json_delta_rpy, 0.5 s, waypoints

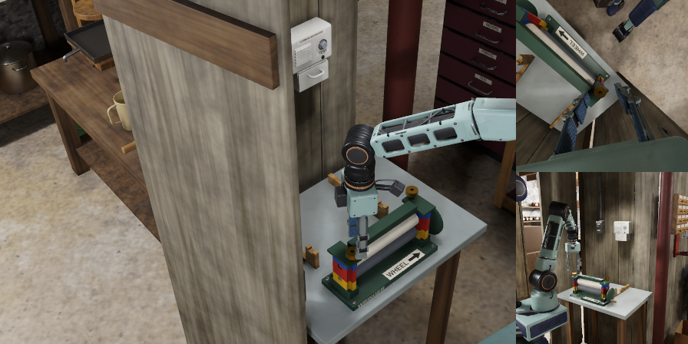R 412 243 983, 0 0 -100, -93 37 0, 59. Base. Camera -433 871 2114, 69 -32 -65, -48 -87 -8

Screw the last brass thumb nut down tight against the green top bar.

{"arm": {"position": {"x": -31.9, "y": -20.7, "z": 54.5}, "rotation": {"roll": 0.0, "pitch": 0.0, "yaw": 0.1}, "grip": 0.58}, "base": {"forward": -0.1, "left": 0.1, "turn_left": 0.0}}
